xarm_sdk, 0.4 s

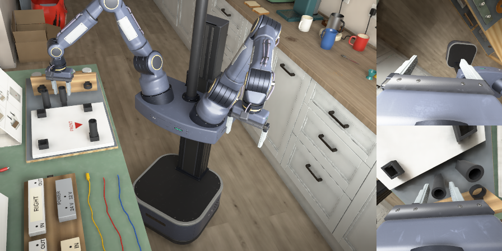R 360 -471 924, 0 0 -100, 49 -87 0, 50. L 356 416 1114, 0 0 -100, 0 -100 0, 110. Base. Camera 1268 657 1879, -69 -35 -63, -51 85 9
right.set_servo_cartesian([359.9, -471.3, 924.0, 180.0, 0.0, 29.5])
right.set_gripper_position(385)
left.set_servo_cartesian([355.6, 415.8, 1114.4, 180.0, 0.1, 0.0])
left.set_gripper_position(850)
base.move(0.0, 0.0, 0.0)

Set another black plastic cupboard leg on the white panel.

right.set_servo_cartesian([359.8, -471.3, 924.1, 179.9, 0.0, 29.5])
right.set_gripper_position(161)
